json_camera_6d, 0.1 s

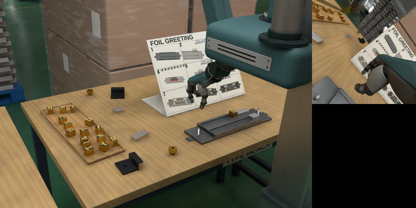R 145 -5 1205, 3 84 54, -59 -42 69, 21, tips 15 22 124, 15 72 126, 7 44 74. Base. Camera 1450, 1 -90 -43
{"arm": {"position": [0.145, -0.005, 1.205], "rotation": [-0.805, 0.342, -0.485, -0.592, -0.420, 0.688], "gripper": 0.021, "thumb": [0.015, 0.022, 0.124], "index": [0.015, 0.072, 0.126], "middle": [0.007, 0.044, 0.074]}, "base": [0.000, 0.000, 0.000]}

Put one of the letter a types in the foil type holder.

{"arm": {"position": [0.079, 0.001, 1.190], "rotation": [-0.793, 0.236, -0.561, -0.603, -0.431, 0.671], "gripper": 0.020, "thumb": [0.015, 0.022, 0.124], "index": [0.015, 0.072, 0.125], "middle": [0.007, 0.044, 0.074]}, "base": [0.000, 0.000, 0.000]}
